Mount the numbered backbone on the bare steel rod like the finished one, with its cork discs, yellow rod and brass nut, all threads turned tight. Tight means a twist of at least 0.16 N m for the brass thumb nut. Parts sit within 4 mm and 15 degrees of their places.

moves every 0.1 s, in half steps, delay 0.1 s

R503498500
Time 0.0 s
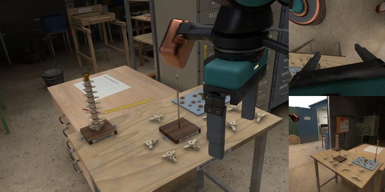C525 R531565330500600500435500424110

E510510
E534534
E567567
E598599
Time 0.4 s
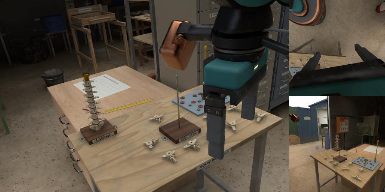C525 R531565330500600500435500424110

E619620
E625625
E613614
E586586
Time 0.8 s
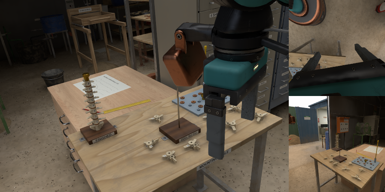C525 R531565330500600500435500424110

E550551
hold
hold
hold
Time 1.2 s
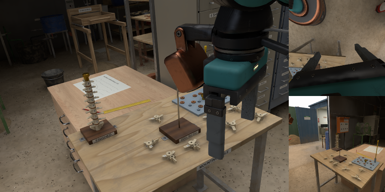C525 R531565330500600500435500424110

hold
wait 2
R508510522500502500500
R515526545499506498500
R521546580497510497500
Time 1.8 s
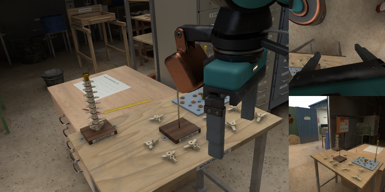C525 R531566331501600500435500424110

R525560601496512498500
R531570618496514496500
R534572624496516496460
R536574625496516496460
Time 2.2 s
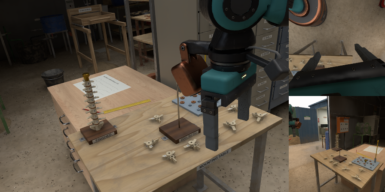C525 R535577349503600497429500429108

R537574625497516497460
R536574626497516497460
R535574627497516497474
R531576628497514495500
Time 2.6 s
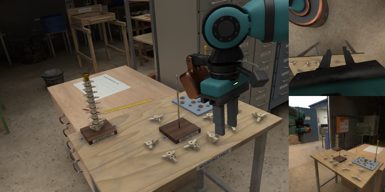C525 R541592373504600493422499438031

R529576628497514495500
R526576628496512495500
R526576628497514498500
R528576627497514498500
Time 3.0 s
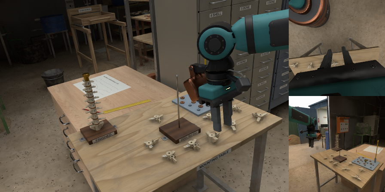C525 R545603392507599490418500443031

R531576627497514498500
R534576626497516498500
R531576626497516498500
R528576624496516495500
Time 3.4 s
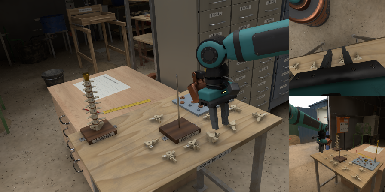C525 R550617414507599486413499451031

R521580625496512495500
R511584624496508495500
R499584622495502497500
R486580609496498498500
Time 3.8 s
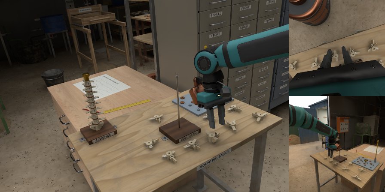C525 R553631436508598482409500458031

R482572591496496498500
R483558565499494497500
R486540542
R492522521500496500500
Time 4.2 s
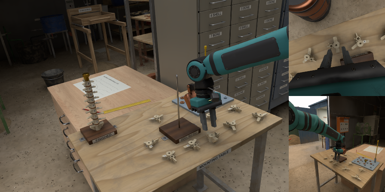C525 R550643451510597480410500455031

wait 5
R501496498
hold
hold
R501506498
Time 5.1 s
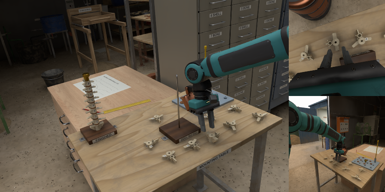C525 R550645452510597480411500454031

R501518498
R501528498
R501532498500498500500
R501528498
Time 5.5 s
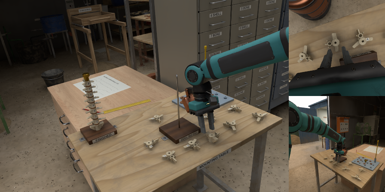C525 R550648452510597480411500454031

R501524498
hold
R500506500500500500469
hold
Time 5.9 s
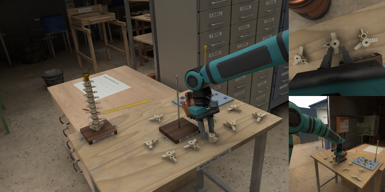C525 R550653452510597480411500454031

hold
R501498498
R501494498
R502476501500498500500
R503450506500494500500
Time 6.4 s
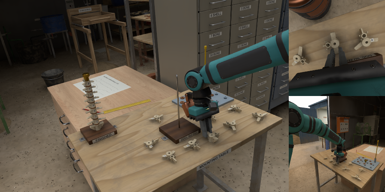C525 R549653452510597480411500454013

R507416522500484500500
R511392538500472500500
R509378556500456500500
R506372565500444500500
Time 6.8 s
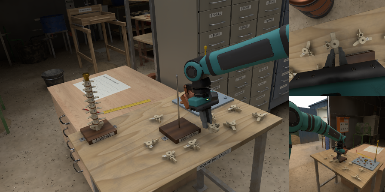C525 R550641456512597481416500446013

R498368570502436501500
R490366571502432501500
R481364564503430500500
R471364557503430500500
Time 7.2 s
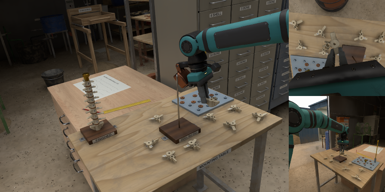C525 R550619467517598486440499420013

R455364541502426499500
R441370525500422500500
R422388508500418500500
R408408491500414500500
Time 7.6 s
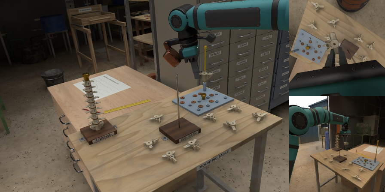C525 R543596476520598496479500402013

R398436477500414498500
R397460468500418498500
R406484466500430498500
R422498468502442499500
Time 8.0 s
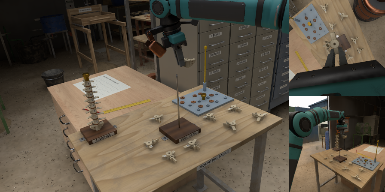C525 R527583474521598506529500404013

R445506477502458501500
R465508484500472500500
R482506491
hold
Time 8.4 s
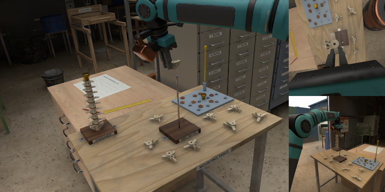C525 R516584469519597512555500416013

hold
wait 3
R504498501
hold
hold
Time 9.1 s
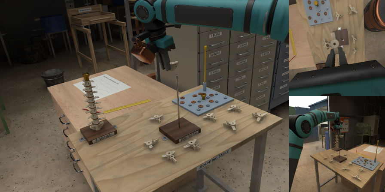C525 R514585469519597512557500418013

hold
hold
R513498485503502499500
R520500470503506495500
R524504465503506495500
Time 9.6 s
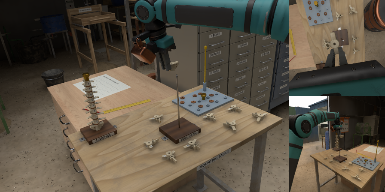C525 R515585469519597513557500418013

R519510472502504497500
R512516486501502498500
R507516493
R502514497
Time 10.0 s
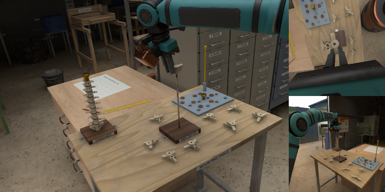C525 R518587464521597514554500416013

R499510497
R499506497
hold
hold
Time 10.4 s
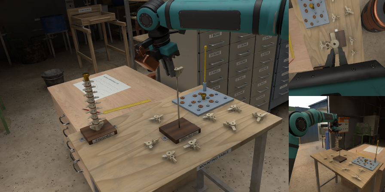C525 R518589463522597514554500416013

hold
R501512498
R501530498
R501560498
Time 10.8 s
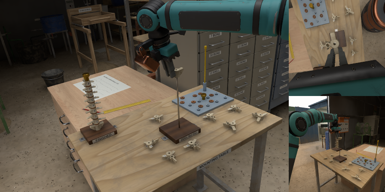C525 R518591463522597514554500416013

R501584498499500502500
R501608498
R499620497498500503500
R501626498
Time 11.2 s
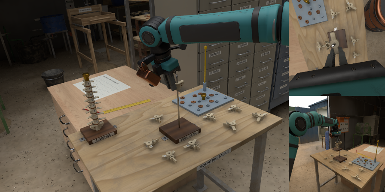C525 R518606464521597513554500416013

R501628498
R501628498499500502500
R501626498498500503500
R501616498
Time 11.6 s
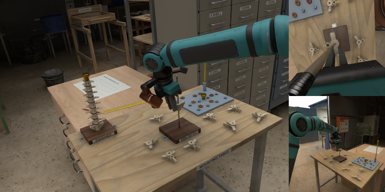C525 R518628464521597513554500416013

R501602498
R503576499
R503550499
R503524499
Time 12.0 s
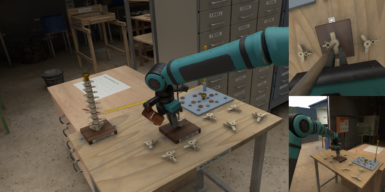C525 R518646463520597512554499416013

hold
hold
R501500498499500502515
hold
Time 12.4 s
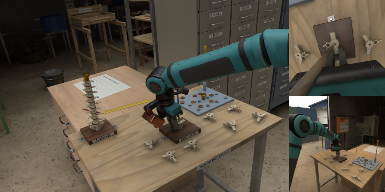C525 R518648463519597512554500416013

hold
R503496499
R503492499
R503470499
R502442501
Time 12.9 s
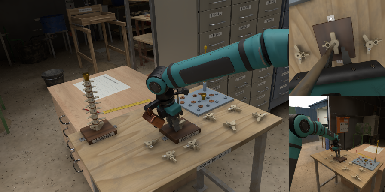C525 R518648463519598512554500416028

R502404501
R502378501
R501362498
R501358498500500500507
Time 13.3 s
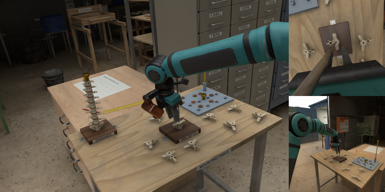C525 R518634464519598512554500416028

R503356499
R503356499
R503358499
R503362502
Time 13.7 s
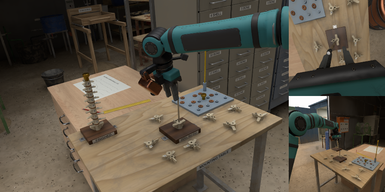C525 R518610463519598512554500416035

R510376514501500498500
R521398535502502497500
R537432569504502493500
R553466598505502492500
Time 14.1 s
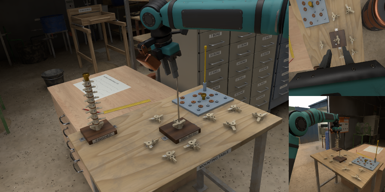C525 R520586467519597512554500416035

R565510615506500490500
R571548616507498488500
R569580605507496488500
R566602590508494488500
